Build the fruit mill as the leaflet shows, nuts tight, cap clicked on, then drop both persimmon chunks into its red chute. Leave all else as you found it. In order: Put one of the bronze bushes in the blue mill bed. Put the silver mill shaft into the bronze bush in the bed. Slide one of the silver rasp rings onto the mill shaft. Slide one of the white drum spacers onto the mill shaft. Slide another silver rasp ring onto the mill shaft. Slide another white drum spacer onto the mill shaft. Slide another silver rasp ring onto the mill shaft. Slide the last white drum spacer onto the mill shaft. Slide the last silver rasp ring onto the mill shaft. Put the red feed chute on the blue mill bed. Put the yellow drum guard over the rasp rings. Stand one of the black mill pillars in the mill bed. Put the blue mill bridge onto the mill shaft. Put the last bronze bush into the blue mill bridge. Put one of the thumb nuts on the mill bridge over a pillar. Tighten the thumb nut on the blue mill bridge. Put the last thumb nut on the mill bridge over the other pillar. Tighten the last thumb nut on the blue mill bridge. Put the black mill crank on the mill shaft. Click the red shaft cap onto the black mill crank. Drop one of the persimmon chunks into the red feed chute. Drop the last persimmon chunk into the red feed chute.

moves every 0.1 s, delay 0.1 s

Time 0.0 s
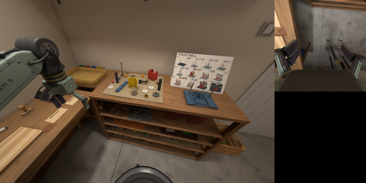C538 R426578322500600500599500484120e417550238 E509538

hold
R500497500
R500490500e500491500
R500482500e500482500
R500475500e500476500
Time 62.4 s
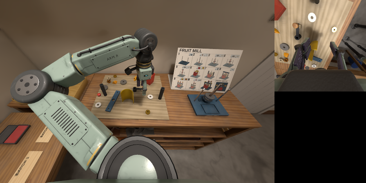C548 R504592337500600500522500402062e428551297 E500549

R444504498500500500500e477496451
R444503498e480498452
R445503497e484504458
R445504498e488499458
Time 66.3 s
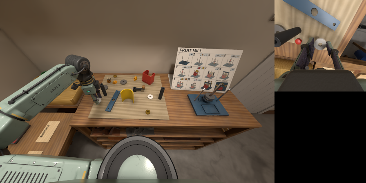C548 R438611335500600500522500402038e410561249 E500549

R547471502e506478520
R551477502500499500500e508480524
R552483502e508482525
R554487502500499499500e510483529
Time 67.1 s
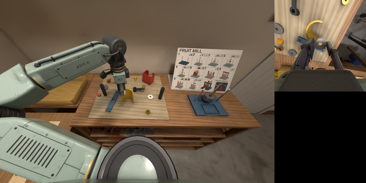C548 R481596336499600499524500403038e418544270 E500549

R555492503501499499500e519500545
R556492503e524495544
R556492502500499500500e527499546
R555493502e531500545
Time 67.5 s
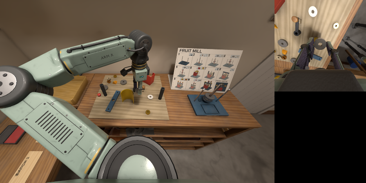C548 R504593337499600500525500403038e426542288 E500549

R555493503e535496542
R554492503500499499500e537500541
R555492502e540501539
R555493502e543495533
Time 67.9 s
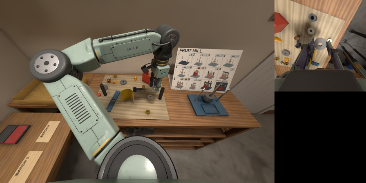C548 R527589338500600499526500403038e441541307 E500549

R556492502501499500500e547498533
R556492502e549504532
R554493502e549500525
R555493502500499499500e550494518
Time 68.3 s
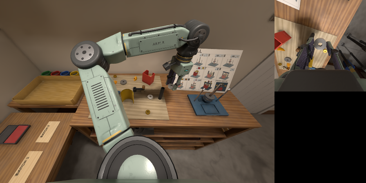C548 R550586339499600500527500404038e461541321 E500549

R556492502e552492514
R555492503e552493511
R554492503e552494507
R555492502501499499500e553495504
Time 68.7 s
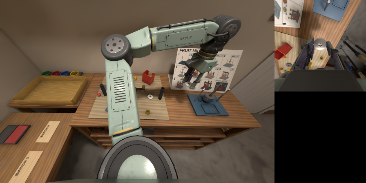C548 R574583340499600499528499404038e483538327 E500549

R556492502e555497501
R555492503e555499498
R556493503e557501495
R555494503501499499500e558503492
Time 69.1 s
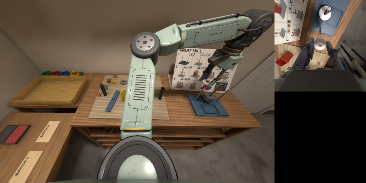C548 R597579341499600499529499404038e507537328 E500549

R551497502e554504489
R544501502e547505488
R527507502
R509512502
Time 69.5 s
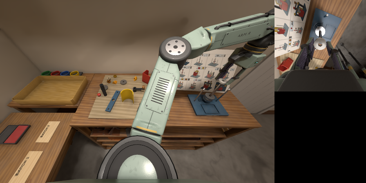C548 R617579341499600499530500404038e529539323 E500549

R500510502
hold
hold
hold
R499500501
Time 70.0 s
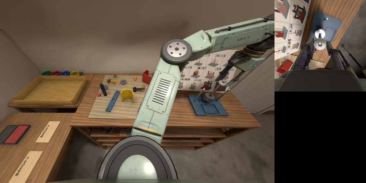C548 R618582341500600500530500404038e531540324 E500549

hold
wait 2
R500501500
R500503499
R500505499499500501500
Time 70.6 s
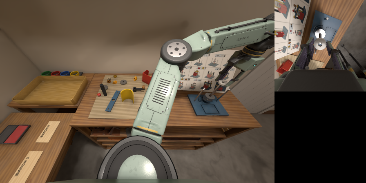C548 R618582341500600500530500404038e531540324 E500549

R500505500
R500505500
R500505500
R499504500
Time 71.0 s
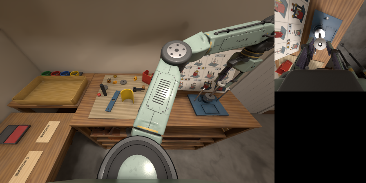C548 R618584341499600499530499404038e531542324 E500549

hold
hold
hold
R500509500
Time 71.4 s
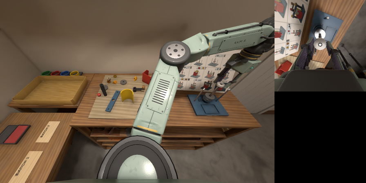C548 R617585341499600499530499404038e531542324 E500549

R500520500
R500529500e495510506
R501534500e495511506
R500535500
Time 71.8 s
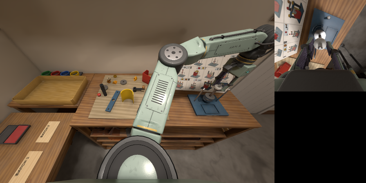C548 R617592341499600499530499404038e530545326 E500549

R500534500
R500528500
R500521500
R500511500
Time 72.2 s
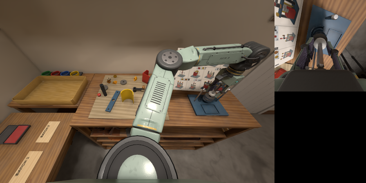C548 R618606341499600499530499404038e529551329 E500549

hold
hold
hold
R500500500500500500513
hold
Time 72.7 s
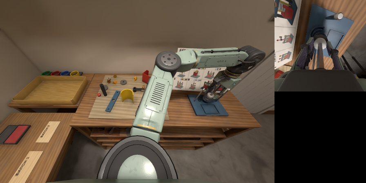C548 R618609341499600499530499404038e529553329 E500549

hold
hold
hold
hold
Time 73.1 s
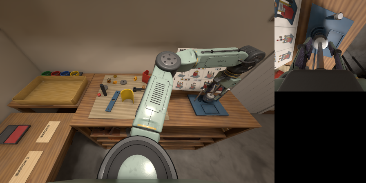C548 R617609341499600499530499404051e528553329 E500549

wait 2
R499489500
R498477500e498487496
R494463501e495479494
R487456501e489478495
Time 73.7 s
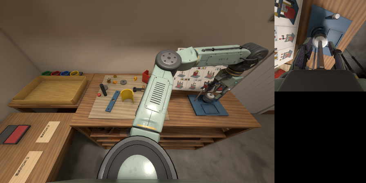C548 R617605341500600499530499404051e528551329 E500549

R472459503e475478499
R458470504500500500503
R449485505
R444497506500500500505e444495506
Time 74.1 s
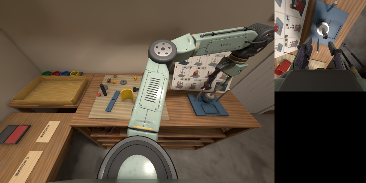C548 R607589342500600500530500404051e519542328 E500549

R442506506e442497503
R442507505e444500500
R442507506e445504498
R442508508499500501503e447505495
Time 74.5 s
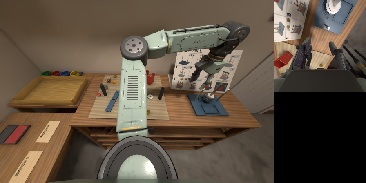C548 R583589345500600500530500404056e495540330 E500549

R443508510e449506492
R443508511e450507489
R444507514e453508487
R445507516499500500503e456509485
